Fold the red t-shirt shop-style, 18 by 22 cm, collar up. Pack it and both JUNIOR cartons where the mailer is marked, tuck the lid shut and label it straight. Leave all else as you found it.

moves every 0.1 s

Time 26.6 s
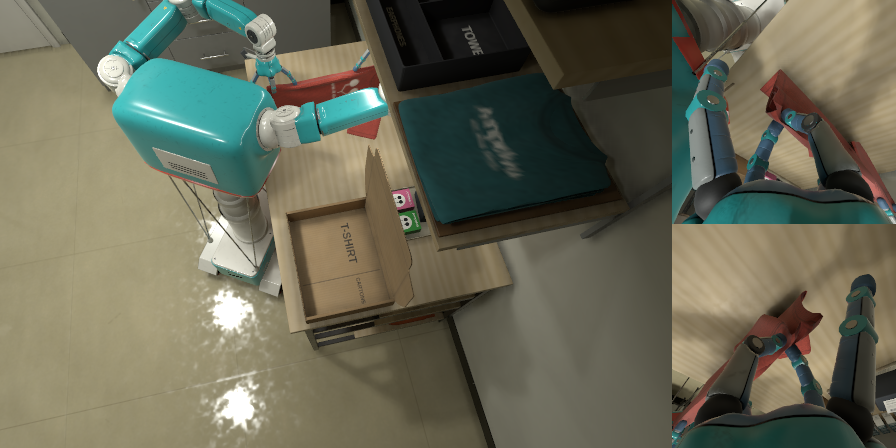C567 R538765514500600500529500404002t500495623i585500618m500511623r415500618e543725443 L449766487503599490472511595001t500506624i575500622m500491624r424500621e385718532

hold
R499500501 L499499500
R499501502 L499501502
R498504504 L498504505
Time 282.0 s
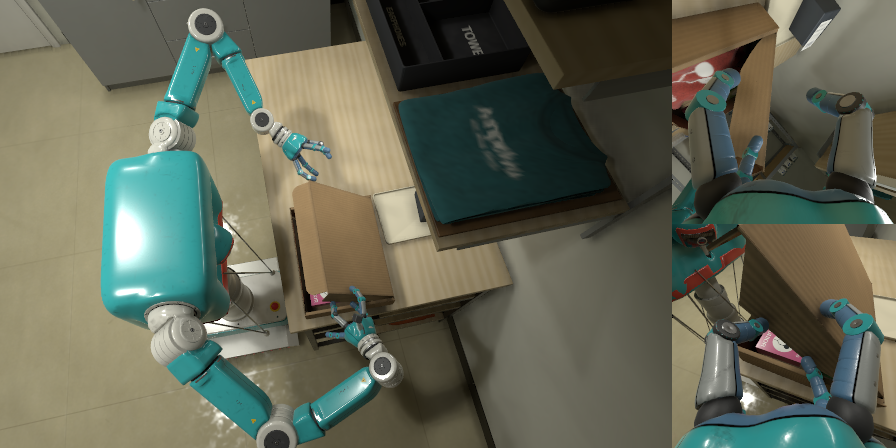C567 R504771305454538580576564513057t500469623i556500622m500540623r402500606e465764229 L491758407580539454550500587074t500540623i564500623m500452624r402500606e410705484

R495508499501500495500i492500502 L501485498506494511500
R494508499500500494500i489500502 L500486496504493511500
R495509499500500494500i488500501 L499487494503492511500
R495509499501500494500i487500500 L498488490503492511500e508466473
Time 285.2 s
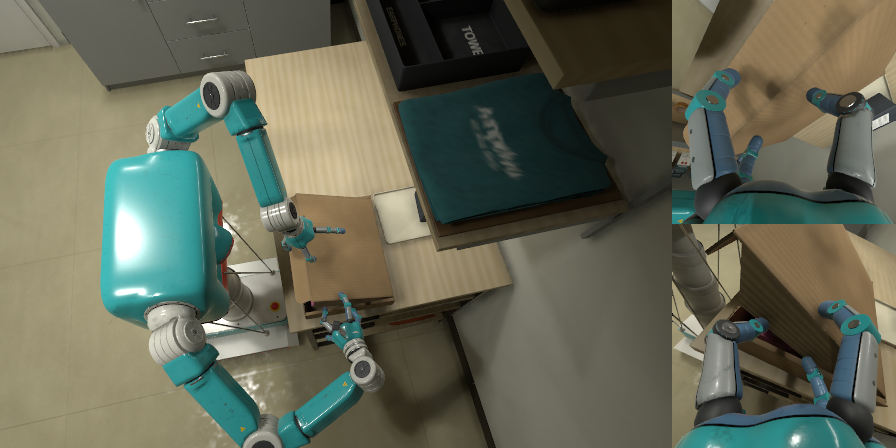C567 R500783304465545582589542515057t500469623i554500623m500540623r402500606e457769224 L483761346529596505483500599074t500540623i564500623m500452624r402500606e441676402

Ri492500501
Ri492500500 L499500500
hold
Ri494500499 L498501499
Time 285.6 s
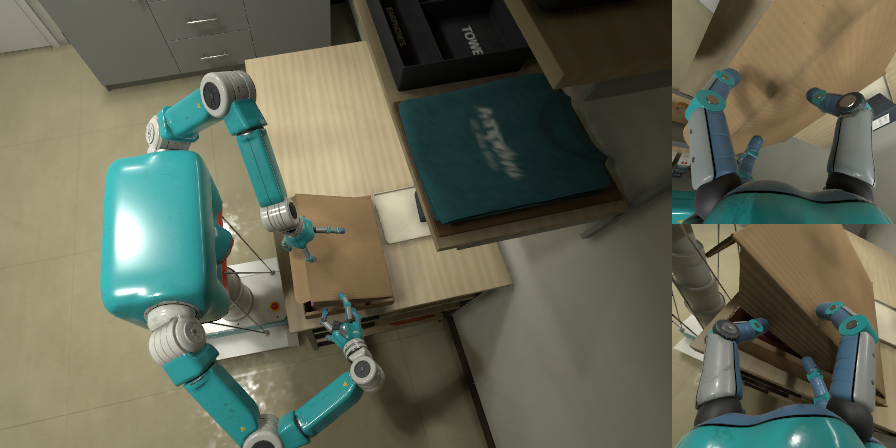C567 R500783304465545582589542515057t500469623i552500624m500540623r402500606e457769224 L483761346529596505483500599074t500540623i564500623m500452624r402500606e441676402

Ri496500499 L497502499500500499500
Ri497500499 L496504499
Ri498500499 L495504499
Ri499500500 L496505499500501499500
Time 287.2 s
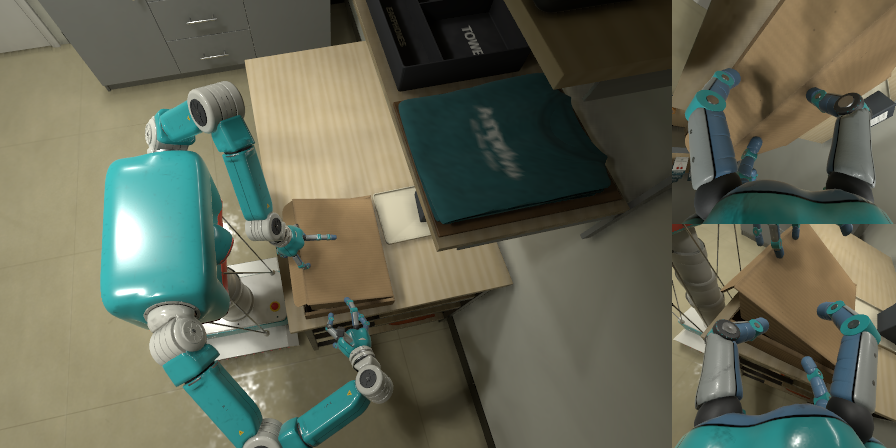C567 R505770298469550581592536513057t500469623i553500623m500540623r402500606e459761222 L478771345541591507484500599075t500540624i564500623m500451623r402500606e436674392

R511471505496502492500 L498502500t500501500
R512482507497502493500 Lt500501499
R513493509498501494500
R514498513498501495500 Lt500500498m500500499
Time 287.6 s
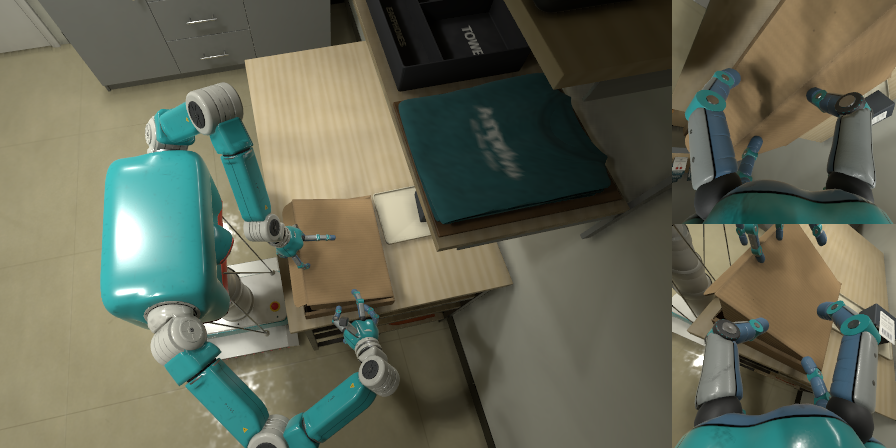C567 R510762300476557579596528510057t500469623i553500623m500540623r402500606e464756225 L478772345542591507484500599075t500540623i564500623m500452623r402500606e435674391

R514499517498501495500 Lt500500499m500501499
R515499521498501495500 Lt500499500
R515499524498501496500 Lt500500501
R516499528498501496500
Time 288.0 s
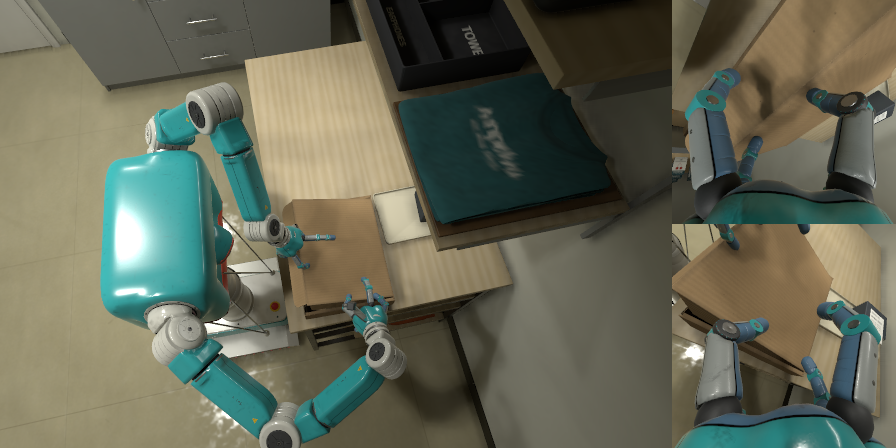C567 R517762309481561577598521508057t500469623i553500623m500540623r402500606e470755232 L478772345542591507484500599074t500540622i564500623m500453622r402500606e435674391

R516499530498501496500 Lm500499501
R516499533498501495500 Lt500500501
R515499534498501495500 Lt500499501
R514499535498501495500
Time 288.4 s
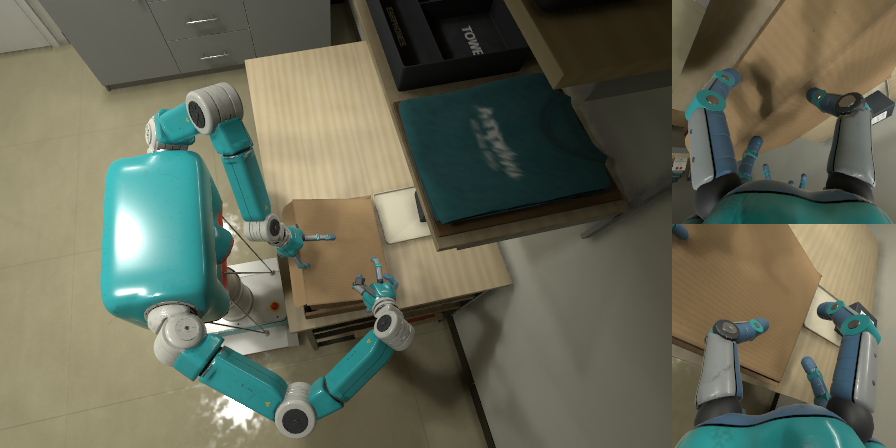C567 R525762324486564575599515506057t500469623i553500623m500540623r402500606e478754243 L478772345542591507484500599075t500540623i564500623m500452623r402500606e435674391

R514500536498501496500
R513500537498501496500 Lt500500499
R513500537498501495500
R511500536498501495500 Lt500500498
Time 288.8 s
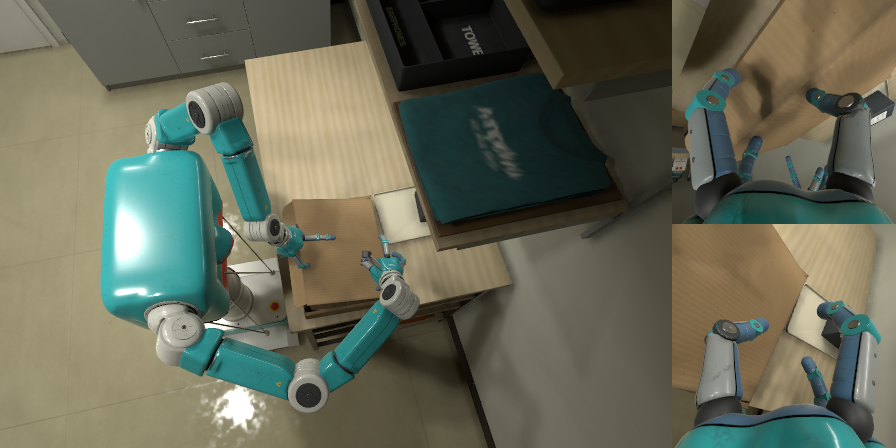C567 R531763340491568573600509505057t500469623i553500623m500540623r402500606e484751256 L478772345542591507484500599074t500539623i564500623m500452623r402500606e435674391

R509501535498501495500 Lt500500499m500501500
R507501533499501496500 Lt500500501m500501499
R506501531499501496500 Lt500500501
R504501528498501496500
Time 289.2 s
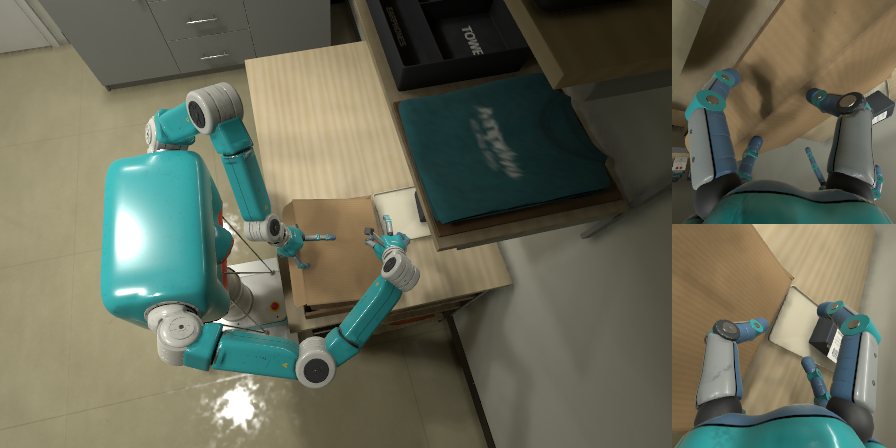C567 R535764354495570572600503504057t500469623i553500623m500540623r402500606e488749268 L478772345542591507484500599073t500540623i564500623m500453623r402500606e435674391

R502502525499501497500
R500507521 Lt500501500m500499500
R500510517
R499512514500500499500
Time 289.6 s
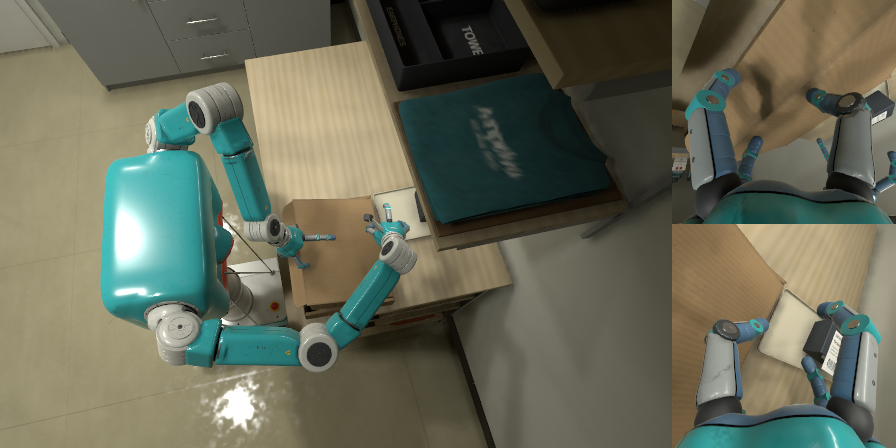C567 R536768364498571571600500503057t500469623i553500623m500540623r402500606e488749276 L478772345542591507484500599074t500540623i564500623m500453623r402500606e435674391

R499511513
R499510510 Lm500500501
R498507507
R498504504 Lt500500501
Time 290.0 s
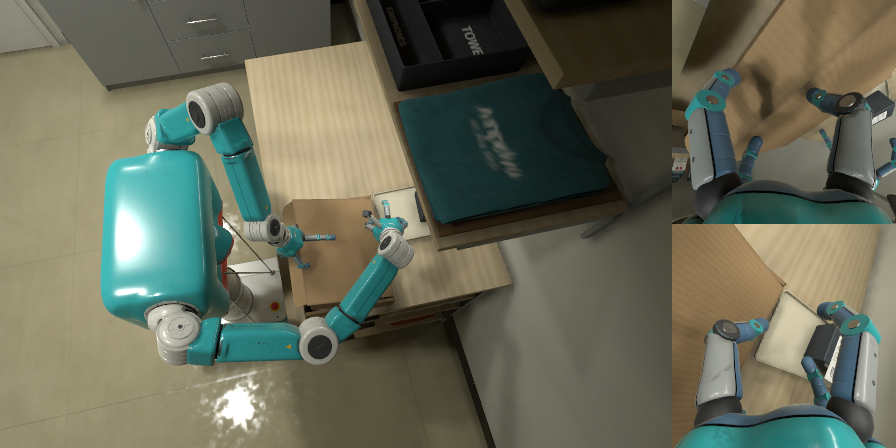C567 R536772368498571571600500503057t500469623i553500623m500540623r402500606e488751279 L478772345542591507484500599075t500540623i564500623m500452623r402500606e435674391

R499502503
hold
Lt500499500
Lt500499499
Lt500499498
hold
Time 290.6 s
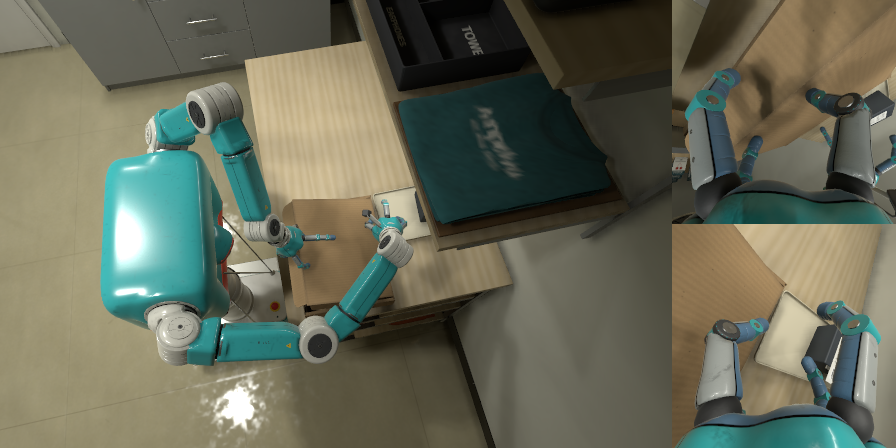C567 R536773369498571571600500503057t500469623i553500623m500540623r402500606e488751280 L478772345542591507484500599073t500539623i564500623m500452623r402500606e435674391

R498499500 Lt500501499m500499499
R498500499 Lt500501501
R497502499
R496502499
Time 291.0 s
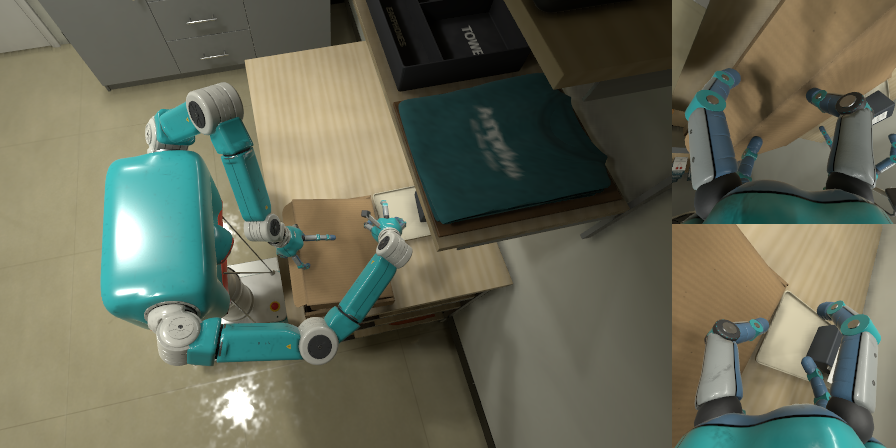C567 R535774369498571571600500503057t500469623i553500623m500540623r402500606e488752279 L478772345542591507484500599075t500540623i564500623m500452623r402500606e435674391

R497503499
R498503499
R499503500
R499503500
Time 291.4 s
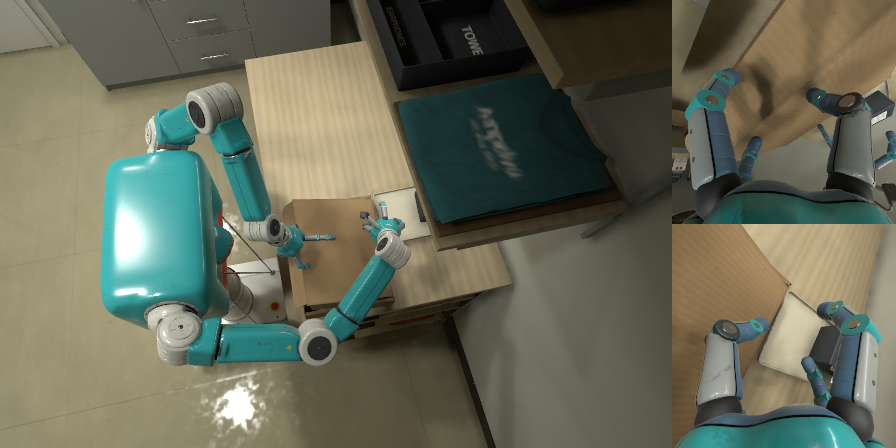C567 R535776369498571571600500503057t500469623i553500623m500540623r402500606e487753279 L478772345542591507484500599075t500540623i564500623m500452623r402500606e435674391

R499503500r502500501 L500499500
R500504500 L501500500m500501501
Rr502500501 L503500500
Rr502500502 L504500501
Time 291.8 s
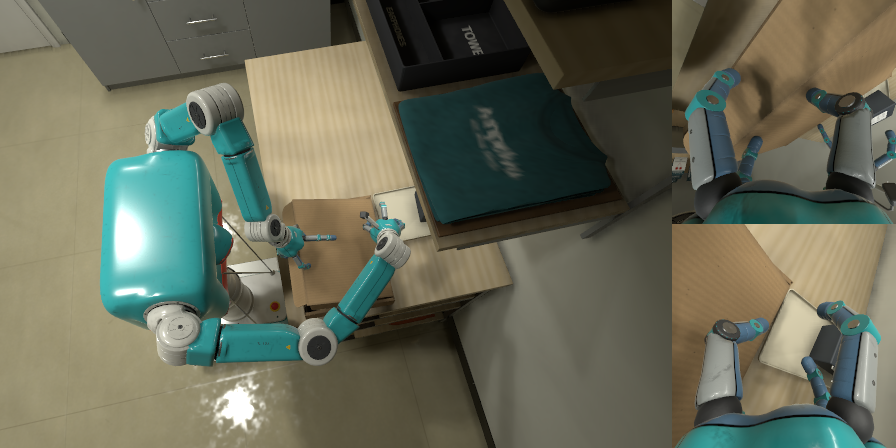C567 R535776369499572570600499503057t500469623i553500623m500540623r403500607e488753279 L479773345542591507484500599075t500540623i564500623m500452623r402500606e436675391

Rr501500500 L505501501
Rr499500499 L505501501
Rr498500498 L505501501500500499500
Rr497500497 L506502501m500500499
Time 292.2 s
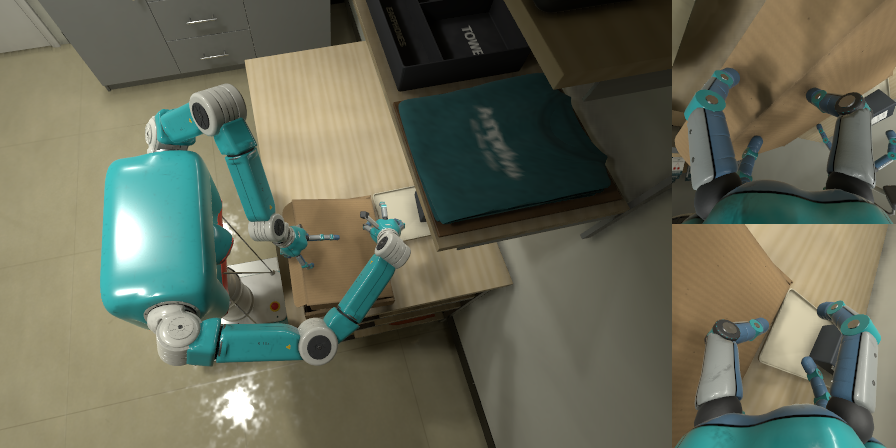C567 R535776369499572570600499503057t500469623i553500623m500540623r403500607e488753279 L481773345542590507484500599074t500540623i566500623m500452623r402500606e437676391

L506502501i499500500
Rr497500497 L506501501i497500500
L506501501i494500501m500499500
L507501501i492500501
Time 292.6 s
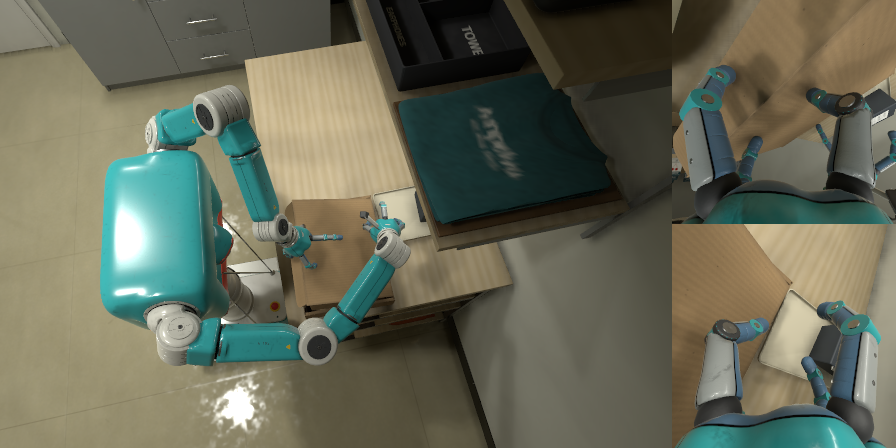C567 R535776369499572570600499503057t500469623i553500623m500540623r403500607e488753279 L483774346542590507484500599074t500540623i569500622m500452623r402500606e438677391

Rr497500497 L507501501i488500503
L506501501i486500503
L504501501
Rr497500497 L503500501i486500503
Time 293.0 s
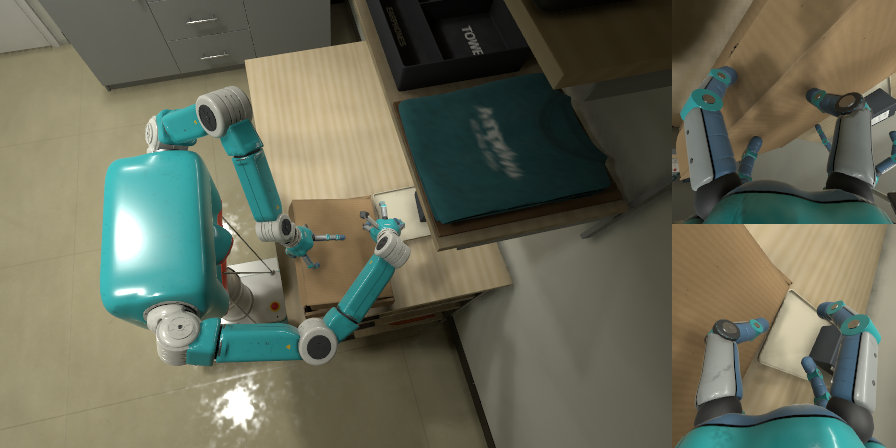C567 R535776369499571570600499503057t500469623i553500623m500540623r403500607e488753279 L485775346542590507484500599075t500540623i567500622m500452623r402500606e439678392

L503500501
Li486500503m500501501
hold
hold
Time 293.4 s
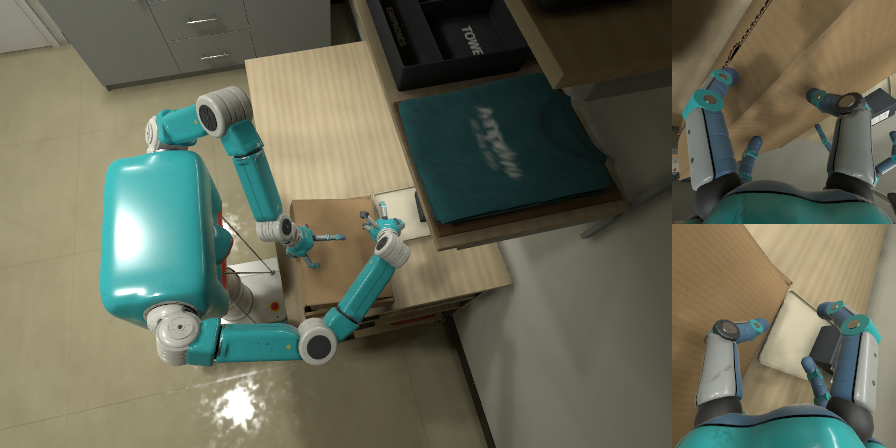C567 R535776369499571570600499503057t500469623i553500623m500540623r402500607e488753279 L485775346542590507484500599074t500540623i566500623m500452623r402500606e440678392

Li498500501
Rr497500497 Li497500501
Li496500501m500501499
Li493500501e508506508
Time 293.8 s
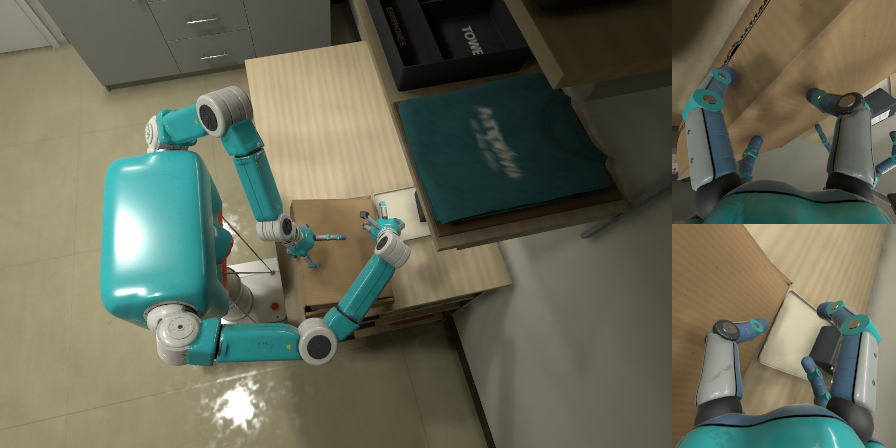C567 R535776369499571570600499503057t500469623i553500623m500540623r402500607e488753279 L485775346542590507484500599074t500540623i567500622m500453623r402500606e440678392

Li490500502e516512516
Li489500502m500499500e518515518
Li486500503e515513515
Rr497500497 L502499500500500499500
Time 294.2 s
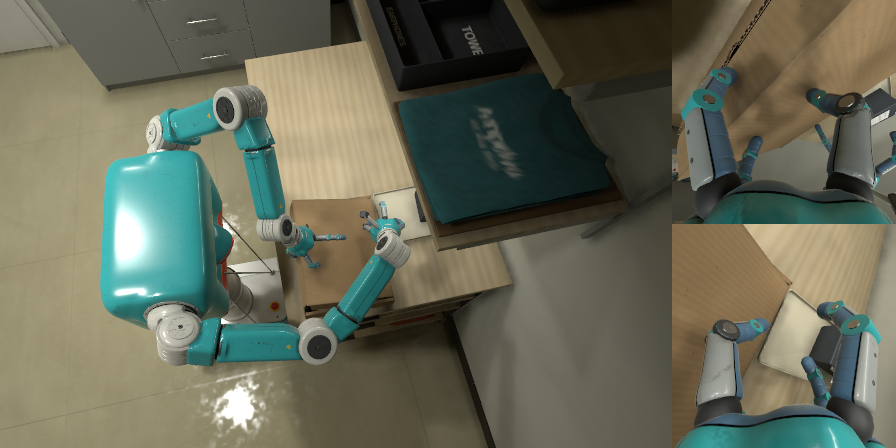C567 R535776369499571570600499503057t500469623i553500623m500540623r402500607e488753279 L485775346542591507484500599074t500540623i566500623m500452623r402500606e446683399

L503500500
L504500501i486500503
L504501501500500499500
L505502501
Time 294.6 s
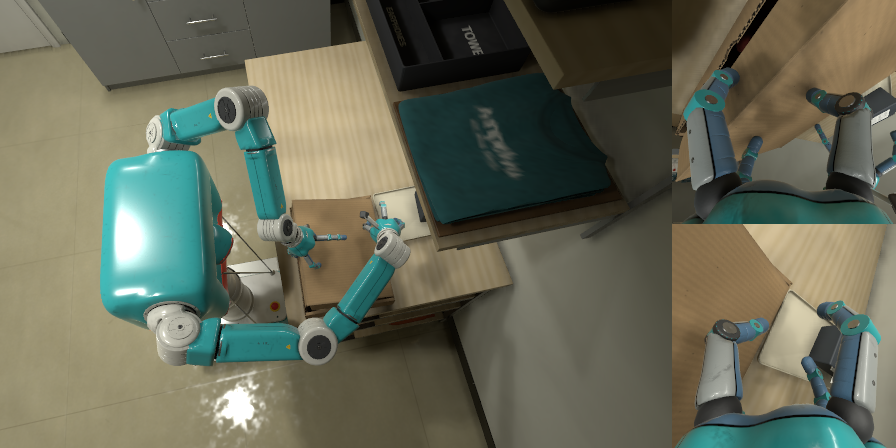C567 R535776369499571570600499503057t500469623i553500623m500540623r402500606e488753279 L486775346542590507484500599074t500540623i565500623m500452623r402500606e447684399

Rr497500497 L504502501500500498500
L504502501
L503503501500500498500
L503504501500499497500
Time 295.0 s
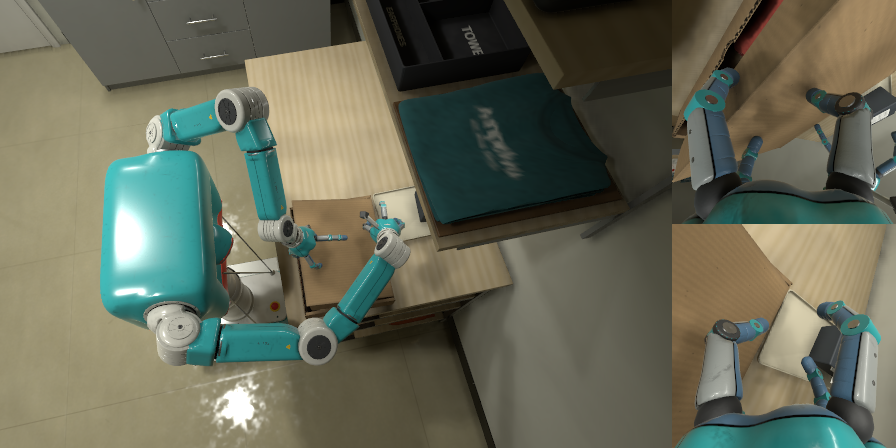C567 R535776369499571570600499503057t500469623i553500623m500540623r402500606e488753279 L486777346544590507484500599074t500539623i565500623m500452623r402500606e447685399

L503503500
L502502500501500498500
hold
hold
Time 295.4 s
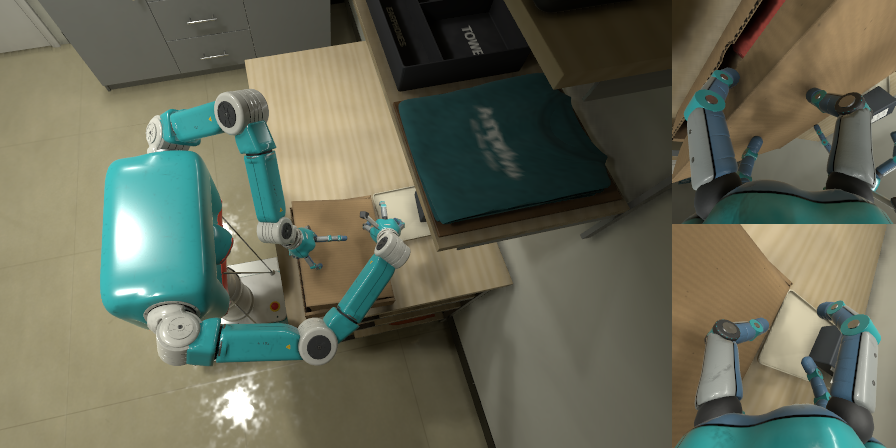C567 R535776369499571570600499503057t500469623i553500623m500540623r402500606e488753279 L486777346545589508484499599074t500540623i565500623m500452623r402500606e447685397

Li499500500
Lm500500501e506506506
Rr498500498 Li498500500e513514514
Li494500501e516519516
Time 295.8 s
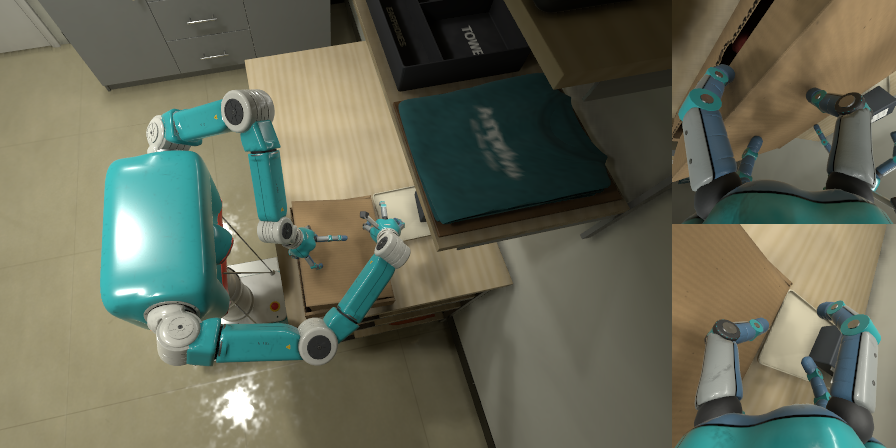C567 R535776369499571570600499503057t500469623i553500623m500540623r402500606e488753279 L487778346545589508484500599075t500540623i570500621m500452624r402500606e450688400

L502500500i488500503e515519516
Li486500503m500500499e512517512
L502499500500500498500
Lm500500498
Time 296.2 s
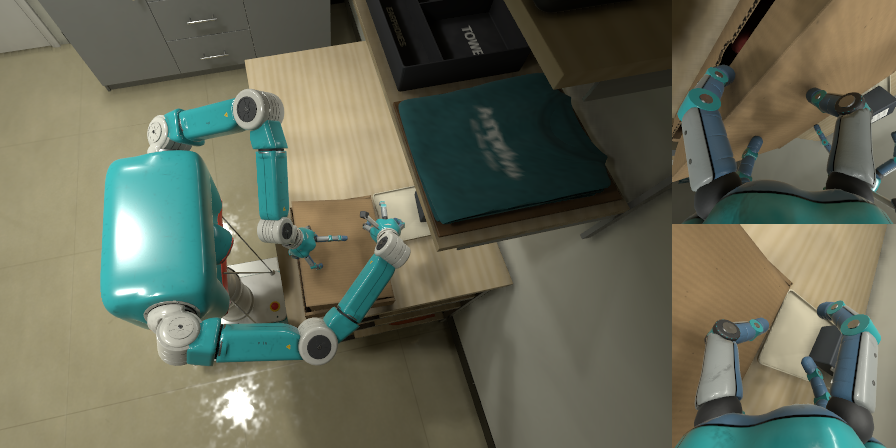C567 R535776369499571570600499503057t500469623i553500623m500540623r402500606e488753279 L487778346545589508484500599074t500540623i569500621m500452623r402500606e454694405

Rr499500499 L501500500m500500499
L501501500500500498500m500500501
L501502500i488500503m500500501
L501503500500500497500i489500503
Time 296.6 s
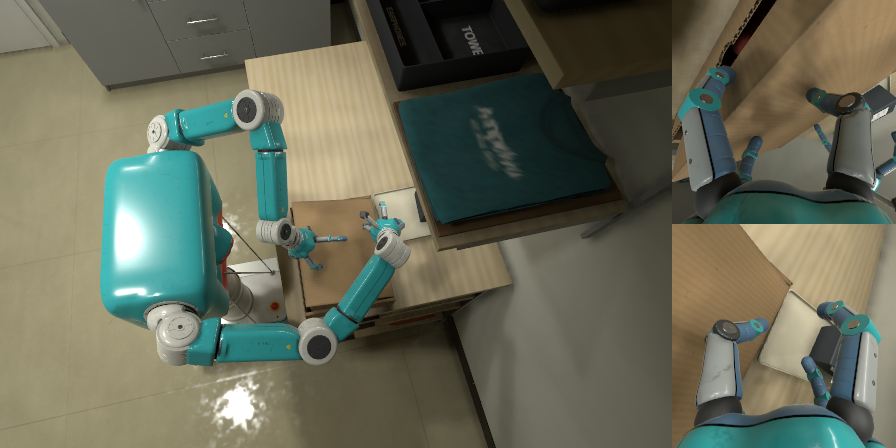C567 R535776369499571570600499503057t500469623i553500623m500540623r402500606e488753279 L486778346546588508484500599075t500540623i568500621m500452623r402500606e454694405

L501503500501500497500i490500503
L500504500501499497500
Rr499500500 L500505501500499497500i491500503
L499504500i490500503
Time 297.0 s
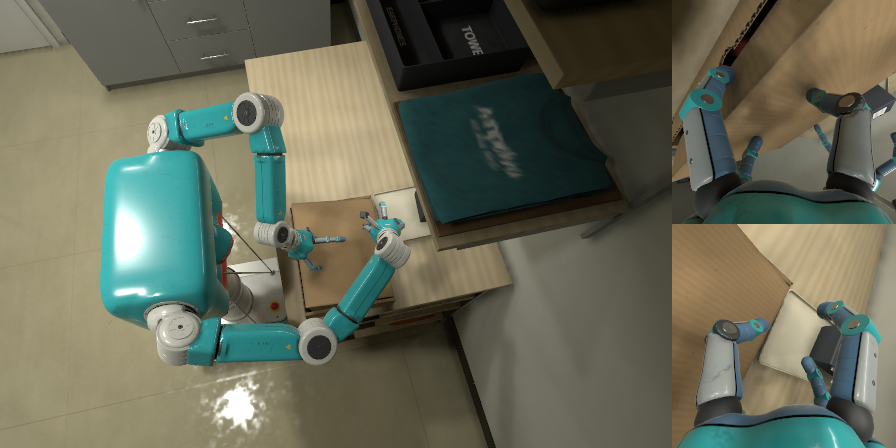C567 R535776369498571570600499503057t500469623i553500623m500540623r402500606e488753279 L486780346549587508484500599074t500540623i568500622m500452623r402500606e454694403

Rr501500500 L499504500500500500500
Rr499500498 L498503500499500504500
Rr497500496 L498502500499500508500i496500501
L498502500498500510500i493500502
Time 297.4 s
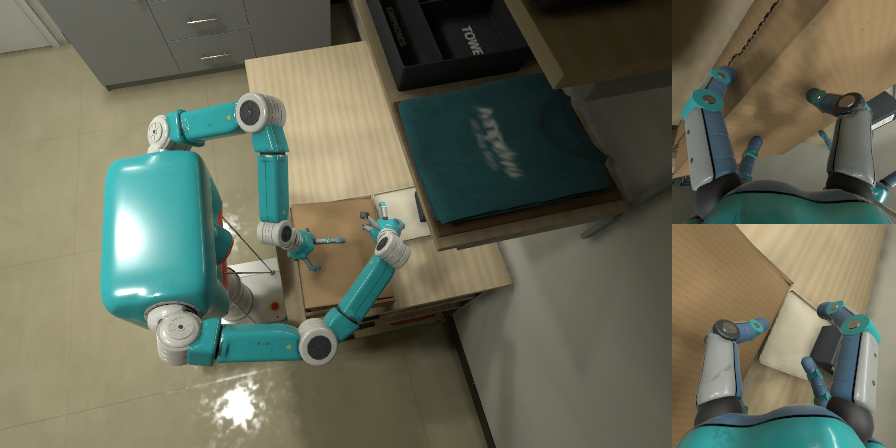C567 R535776369498571570600499503057t500469623i553500623m500540623r403500607e488753279 L485782346542590507484500599074t500540623i567500622m500452623r402500606e456696404

L498502499498500510500i490500502
Rr496500496 L496503499498500510500i488500502
Rr496500496 L496503499498500510500i490500502
L496504500498500509500i494500501
